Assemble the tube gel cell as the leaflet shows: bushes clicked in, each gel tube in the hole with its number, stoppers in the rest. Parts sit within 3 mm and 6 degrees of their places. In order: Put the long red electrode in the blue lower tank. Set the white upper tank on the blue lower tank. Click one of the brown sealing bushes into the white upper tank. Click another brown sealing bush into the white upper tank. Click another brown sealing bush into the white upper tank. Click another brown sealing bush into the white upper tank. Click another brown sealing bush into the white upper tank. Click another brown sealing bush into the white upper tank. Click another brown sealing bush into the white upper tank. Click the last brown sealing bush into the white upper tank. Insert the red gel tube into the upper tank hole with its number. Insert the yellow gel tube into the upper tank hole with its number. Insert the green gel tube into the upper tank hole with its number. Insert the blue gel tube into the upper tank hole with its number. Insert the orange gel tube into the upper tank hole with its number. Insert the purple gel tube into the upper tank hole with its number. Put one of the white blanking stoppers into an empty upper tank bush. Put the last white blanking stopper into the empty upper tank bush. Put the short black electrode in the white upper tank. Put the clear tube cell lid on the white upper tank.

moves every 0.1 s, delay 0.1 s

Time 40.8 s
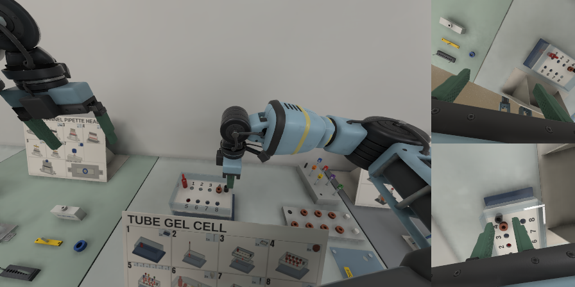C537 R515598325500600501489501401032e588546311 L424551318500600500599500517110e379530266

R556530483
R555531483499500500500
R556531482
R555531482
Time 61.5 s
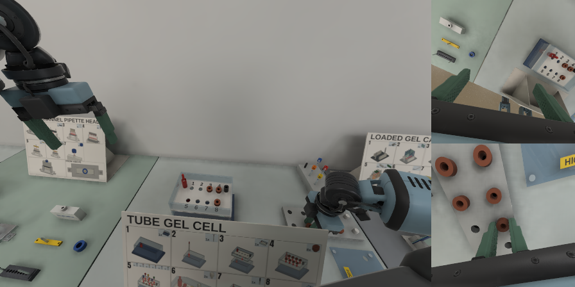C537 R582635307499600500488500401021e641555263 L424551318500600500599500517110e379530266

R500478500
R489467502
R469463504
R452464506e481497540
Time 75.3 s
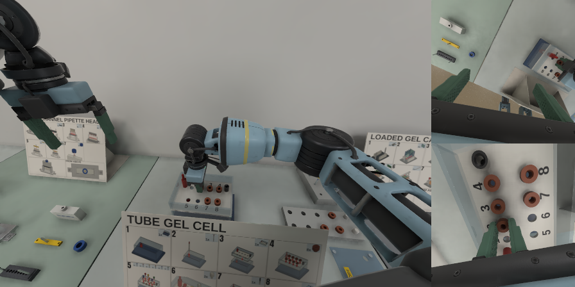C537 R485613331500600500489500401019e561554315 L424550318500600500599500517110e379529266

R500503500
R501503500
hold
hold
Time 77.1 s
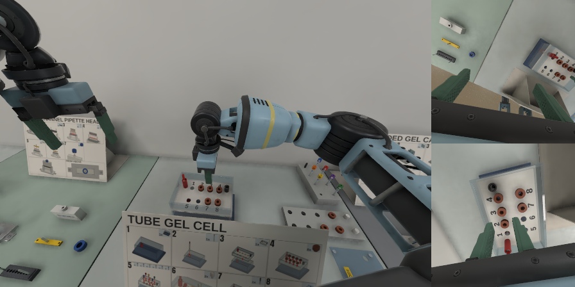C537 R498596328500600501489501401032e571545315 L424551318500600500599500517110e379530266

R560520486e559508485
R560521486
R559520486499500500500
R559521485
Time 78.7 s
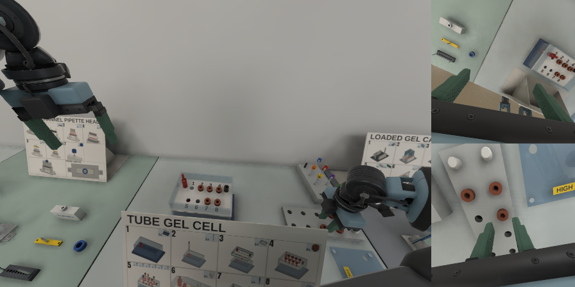C537 R593629307499600500489500401032e644551253 L424551318500600500599500517110e379530266

R501501500
hold
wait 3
R499500500
hold
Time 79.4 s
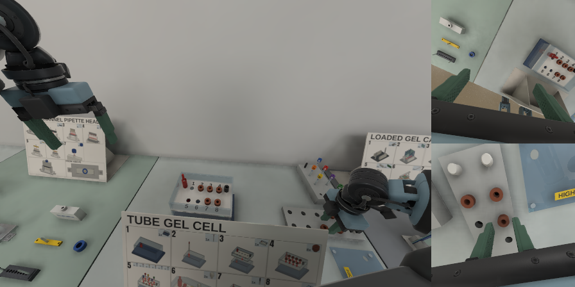C537 R595630306500600500489500401032e644551252 L424551318500600500599500517110e379530266

hold
hold
R500509500
R500517500
R500514500
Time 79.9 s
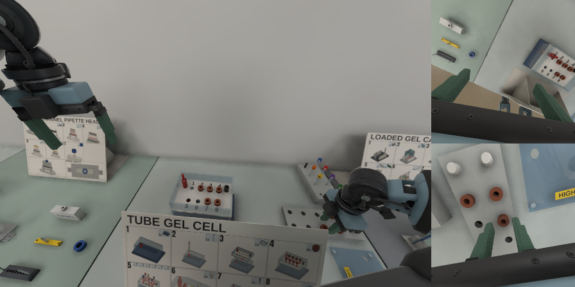C537 R594632306500600500489500401032e644551252 L424551318500600500599500517110e379530266

hold
hold
hold
hold
R500500500500500500468
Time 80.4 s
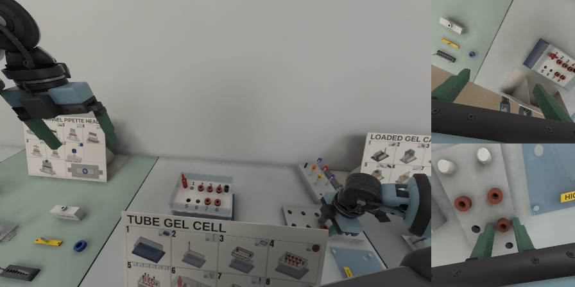C537 R594635306499600500489500401032e644552253 L424551318500600500599500517110e379530266

hold
hold
hold
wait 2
R500498500
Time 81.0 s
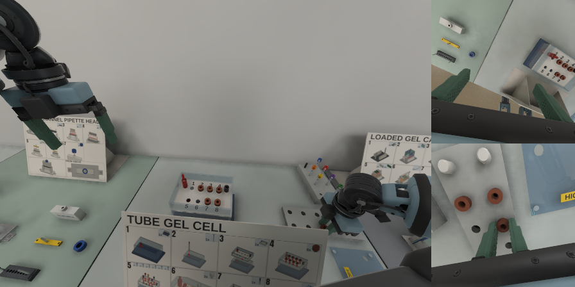C537 R594635306499600500489500401021e644552253 L424551318500600500599500517110e379530266

R500487500
R497474500
R481468502
R463468504
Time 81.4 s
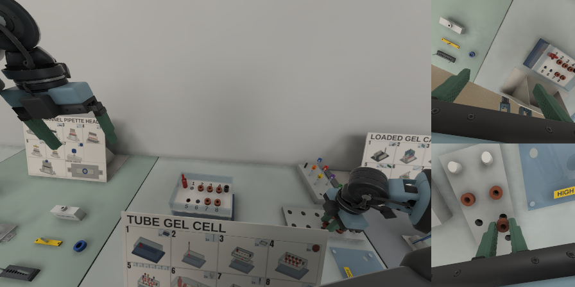C537 R593628306500600500489500401021e644551252 L424551318500600500599500517110e379530266

R450469507e487501539
R445471507
R444472507
R443476506
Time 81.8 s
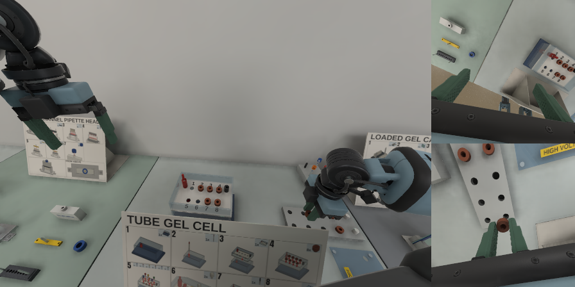C537 R572615309500600500489500401021e639551266 L424551318500600500599500517110e379530266

R441477507
R441479507e458494551
R440481508e454491548
R440483508
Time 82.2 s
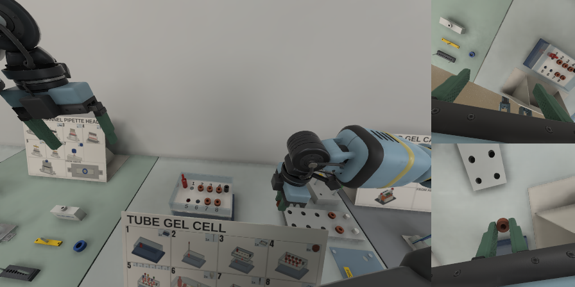C537 R547605311500600500489500401021e624550289 L424551318500600500599500517110e379530266

R439485507501501500500
R439487507
R438490507
R438492507e440493523
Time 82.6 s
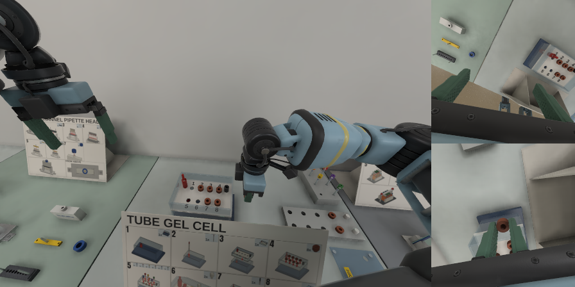C537 R521599314500600500488500401021e601547306 L424551318500600500599500517110e379530266

R438495507e439493517
R438499507e439496512
R444510507
R453522506
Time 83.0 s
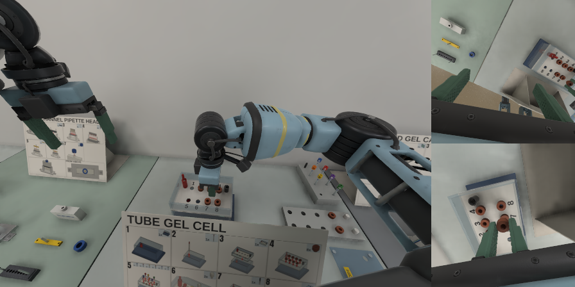C537 R494598317500600499488500401021e575545314 L424551318500600500599500517110e379529266

R472529504
R490529502
R500520501
hold
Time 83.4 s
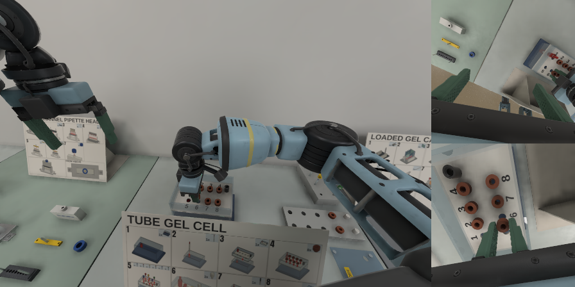C537 R484609318500600500488499401021e561550315 L424551318500600500599500517110e379530266

hold
hold
R500505500
R501509501
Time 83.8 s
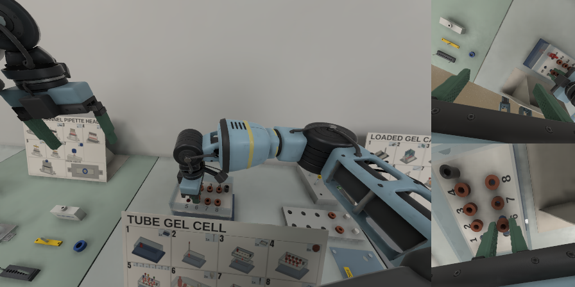C537 R484609318499600500488500401021e562552315 L424551318500600500599500517110e379530266

R501512501
R500512500
R500513500
R500513500
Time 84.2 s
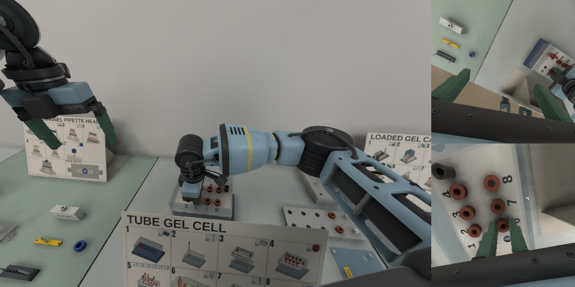C537 R484614319499600500488500401021e562554315 L424551318500600500599500517110e379530266

R500514500
R500513500500499499500
R500508500
R500503500
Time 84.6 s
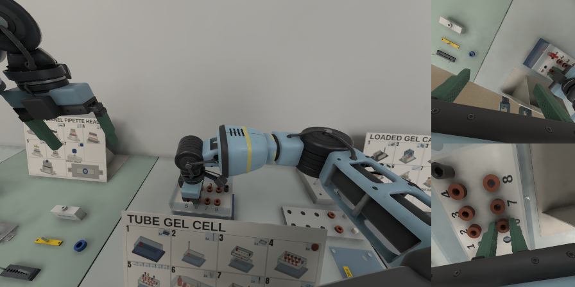C537 R484614319500600500489500401021e561554315 L424551318500600500599500517110e379530266

R500499500
R500496500
R500495500
hold
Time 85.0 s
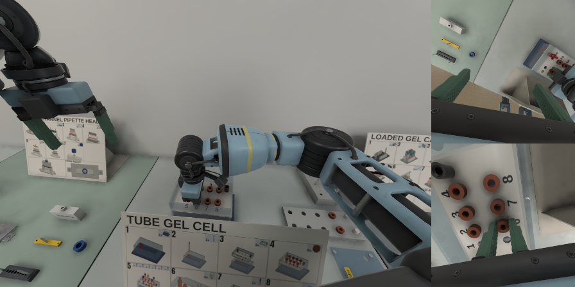C537 R484614318500600500489500401021e562554315 L424551318500600500599500517110e379530266

hold
hold
R500502500
R500505500
R500504500
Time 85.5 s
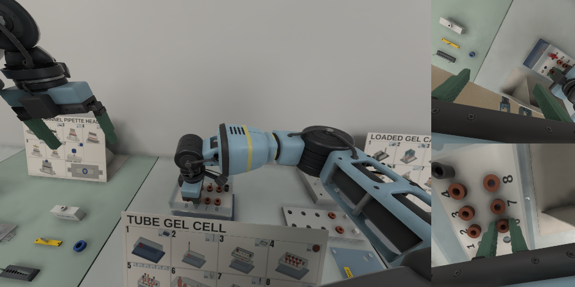C537 R484613319500600500489500401021e562554315 L424550318500600500599500517110e379529266

hold
hold
R500502500500500500511
hold
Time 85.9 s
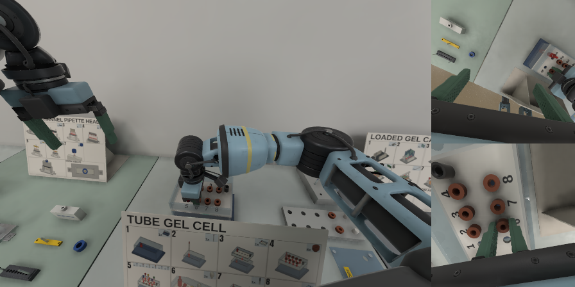C537 R484614319500600500489500401021e561554315 L424551318500600500599500517110e379530266

hold
hold
R500498500
R500488500
R503476500
